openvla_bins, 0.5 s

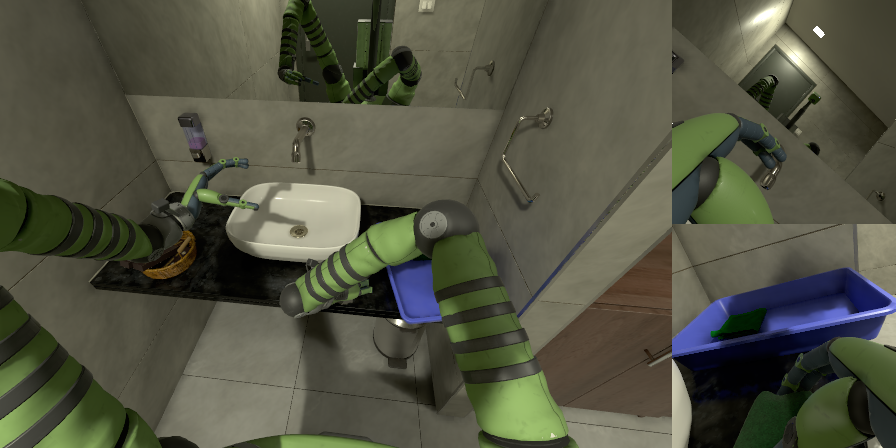R 33 181 880, 8 4 100, 99 7 -8, 68, tips 16 -2 145, 23 82 144, 7 80 144. L -212 -95 683, 92 -17 36, 33 82 -47, 118, tips 15 27 141, 23 -110 144, 6 -110 144. Camera 1547, 0 -74 -68

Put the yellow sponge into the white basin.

128 113 110 128 128 128 115 128 128 128 128 128 128 128 128 128 128 128 128 128 128 128 255 128 128 128 128 128 128 128 128 128
